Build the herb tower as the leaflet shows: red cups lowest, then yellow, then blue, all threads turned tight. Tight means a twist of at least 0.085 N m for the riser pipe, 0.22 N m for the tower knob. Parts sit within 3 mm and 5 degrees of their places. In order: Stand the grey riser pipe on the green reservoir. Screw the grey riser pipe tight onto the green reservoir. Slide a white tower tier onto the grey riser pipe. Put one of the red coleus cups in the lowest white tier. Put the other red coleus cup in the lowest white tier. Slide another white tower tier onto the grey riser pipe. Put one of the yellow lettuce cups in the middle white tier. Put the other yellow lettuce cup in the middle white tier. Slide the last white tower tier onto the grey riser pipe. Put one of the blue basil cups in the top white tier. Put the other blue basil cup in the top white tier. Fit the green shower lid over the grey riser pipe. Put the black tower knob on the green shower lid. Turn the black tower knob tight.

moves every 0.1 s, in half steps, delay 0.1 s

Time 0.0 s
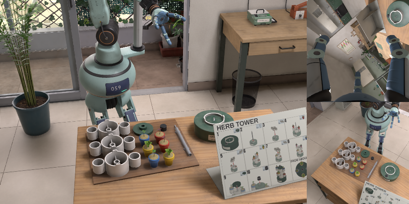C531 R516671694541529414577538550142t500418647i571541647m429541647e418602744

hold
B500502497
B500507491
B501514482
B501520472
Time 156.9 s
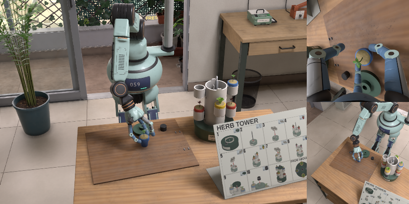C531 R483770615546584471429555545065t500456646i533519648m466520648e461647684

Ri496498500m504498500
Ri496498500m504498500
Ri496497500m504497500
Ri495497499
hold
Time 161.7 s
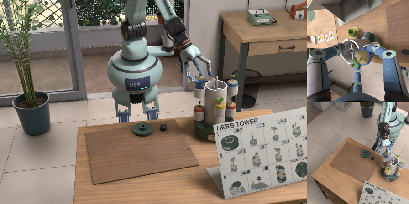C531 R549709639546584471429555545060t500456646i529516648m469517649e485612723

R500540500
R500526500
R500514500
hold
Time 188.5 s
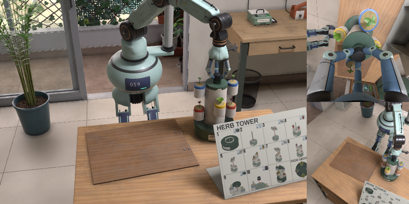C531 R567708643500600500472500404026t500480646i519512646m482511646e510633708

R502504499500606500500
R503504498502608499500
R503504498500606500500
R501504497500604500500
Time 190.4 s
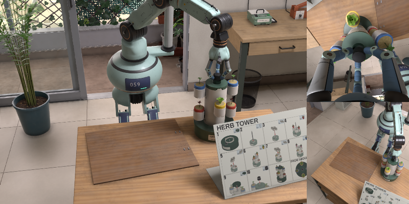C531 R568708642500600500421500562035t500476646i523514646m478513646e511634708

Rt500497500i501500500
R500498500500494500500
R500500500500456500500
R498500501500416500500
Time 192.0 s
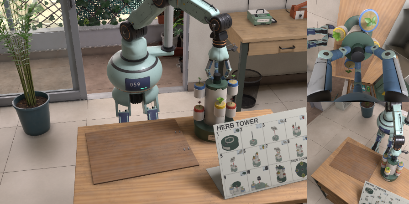C531 R567708643500600500524500403042t500471646i525514647m475515646e511633708

R500500500500394500500
R500498500500396500500
R500500500500394500500
R500500500500396500500
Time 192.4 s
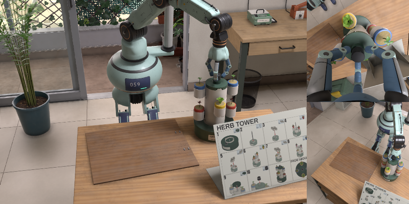C531 R567708643500600500587500450042t500471646i525514647m475515646e510633708

R500500500500396500500
R500500500500394500500
R500500500500396500500
R500500500500394500500
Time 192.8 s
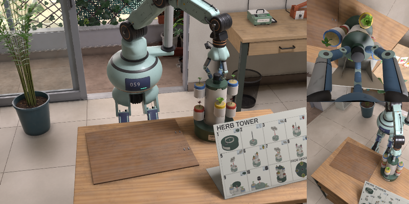C531 R567708643500600500597500525042t500471646i525514647m475515646e510633708

R500500500500394500500
R500500500500396500500
R500500500500396500500
R500500500500394500500
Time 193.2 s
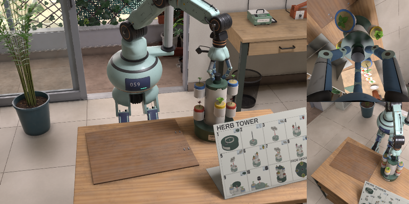C531 R567708643500600500550500586042t500471646i525514647m475515646e510633708

R500500500498394501500
R500500500498394501500
R500500500500394500500
R500500500500402500500
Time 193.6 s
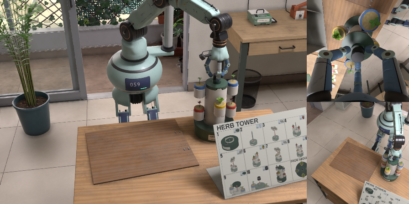C531 R567708643500600500474500597042t500471646i525514647m475515646e510633708

R500500500500438500500
R500500500500476500500
hold
hold
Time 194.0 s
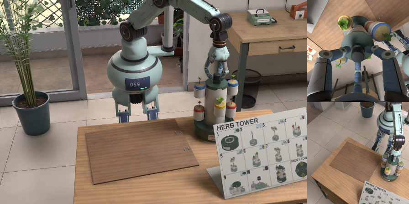C531 R567708643500600500448500585042t500471646i525514647m475515646e510633708

Rt500505500i495497500m504498500
hold
Rt500505500i495497500m504498500
Rt500505500i495497500m504497500
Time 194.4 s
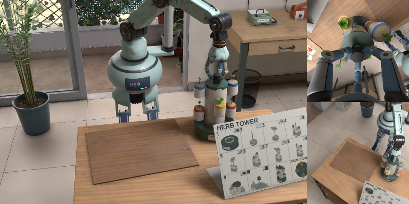C531 R567708643500600500448500586032t500477646i521512647m479513646e510633708

Rt500505500i495497499m504497500
Rt500500501i499500499m504497500
Rt500508496i488493494m510494495
Rt500517492i478487488m520489489
R500500500500508500500t500517491i477487487m520488488
R500500500500544500500t500516492i479487488
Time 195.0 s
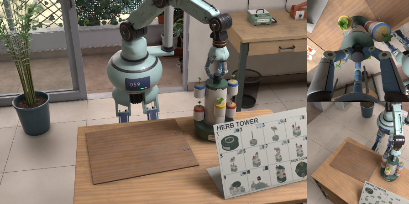C531 R567708643500600500450500587027t500479646i518511646m482511646e510633708

R500500500500584500500
R500500500500602500500m518488489
R500500500500606500500t500517492i477487487m519487488
R500500500500606500500t500519490i475485484m522485486
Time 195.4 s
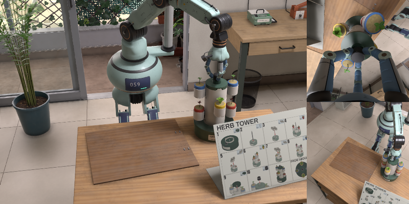C531 R567708643500600500507500600026t500479646i519511646m482512646e510633708

R502500499500606500500t500521489i472484482m524484484
R502500499500606500500t500522488i471483481m526483483
R500500500500606500500
R500500500499604498500m525483483
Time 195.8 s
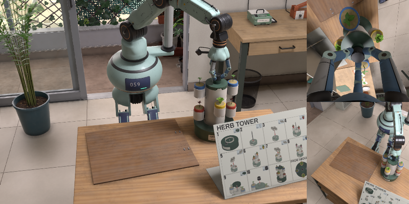C531 R567709643500600500576500565026t500479646i518510646m482511646e511633708

R500500500499606498500
R500500500500606500500
R500500500500606500500
R500500500500604500500
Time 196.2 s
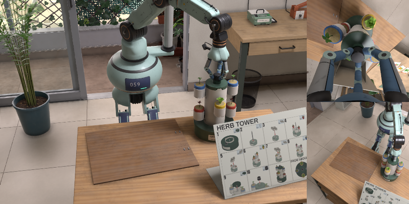C531 R567709643500600500600500492026t500479646i518510646m482511646e510633708

R500500500500606500500
R500500500500606500500
R500500500500606500500
R500500500500606500500
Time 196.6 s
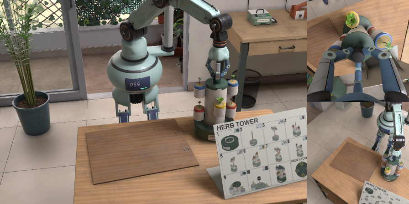C531 R567709643500600500565500424026t500479646i518510646m482511646e511633708

R500500500500606500500
R500500500500606500500
R500500500500606500500
R500500500500606500500
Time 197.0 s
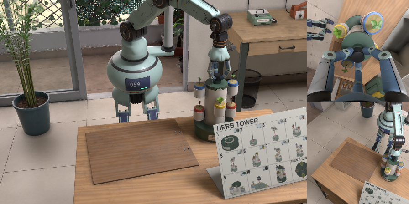C531 R567709643500600500491500400026t500479646i518511646m482511646e511633708

R500500500500604500500
R500500500500604500500i472483481m525482482
R500500500500606500500
R500500500498606501500
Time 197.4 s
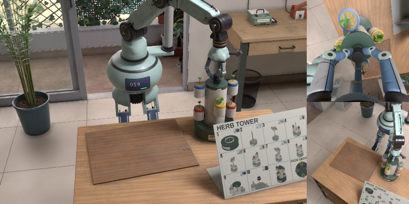C531 R567709643500600500423500436026t500479646i518511646m482511646e511633708

R500500500498606501500
R500500500500606500500
R500500500500606500500
R500500500500606500500
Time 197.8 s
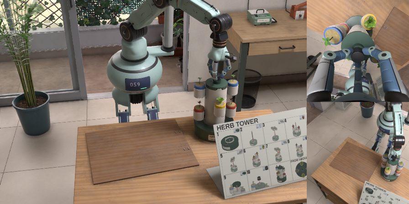C531 R567709643500600500400500509026t500479646i518511646m482511646e511633708

R501500502500600500500
R500500500500564500500
hold
Rt500520490i475484484m522483485
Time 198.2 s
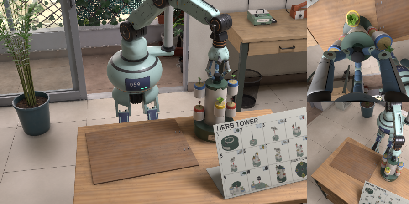C531 R567709643500600500422500562026t500479646i518511646m482511646e511633708

Rt500516493i481487489m517486490
Rt500512495i485490493m513489493
Rt500504498i495496498m505496498
Rt500499500i501500500m500501500
Rt500497500i502502500m498502500
Rt500496500i504502500m496502500
Rt500494500i506503500m494502500
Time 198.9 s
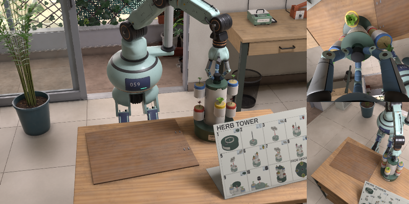C531 R567709643500600500421500562033t500475646i521512647m479513646e511633708

Rt500496500
Ri502502500m497501500
R500500500500494500500
R500500500500458500500
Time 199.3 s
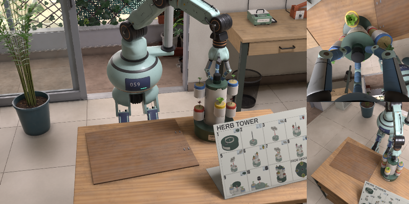C531 R567709643500600500418500557042t500472646i525515647m475515646e511633708

R500500500500418500500
R500500500500398500500
R500500500500396500500
R500500500500394500500
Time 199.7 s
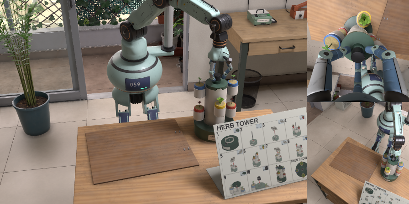C531 R567709643500600500400500496042t500472646i525515647m475515646e511633708

R500500500500394500500
R500500500500396500500
R500500500500394500500
R500500500500394500500
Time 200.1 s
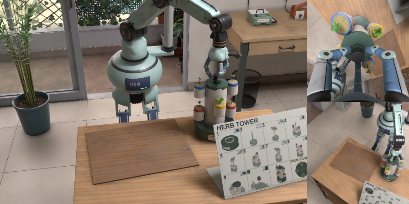C531 R567709643500600500440500420042t500472646i525515647m475515646e510633708

R500500500500394500500
R500500500500394500500
R500500500501396502500
R500500500501396502500
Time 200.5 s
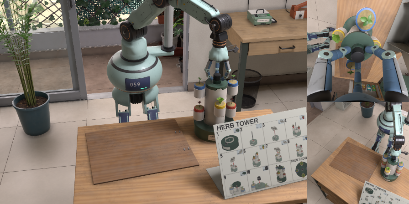C531 R567709643500600500505500400042t500472646i525515647m475515646e511633708

R500500500500396500500
R500500500500396500500
R500500500500394500500
R500500500500396500500
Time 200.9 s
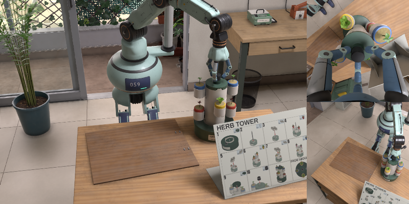C531 R567709643500600500574500433042t500472646i525515647m475515646e510633708

R500500500500394500500
R500500500501394502500
R500500500501394502500
R501500502500396500500
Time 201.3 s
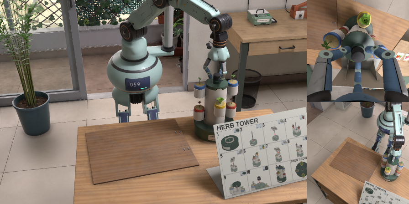C531 R567709643500600500600500505042t500472646i525515647m475515646e511634708

R500500500500394500500
R500500500500396500500
R500500500500396500500
R500500500500396500500
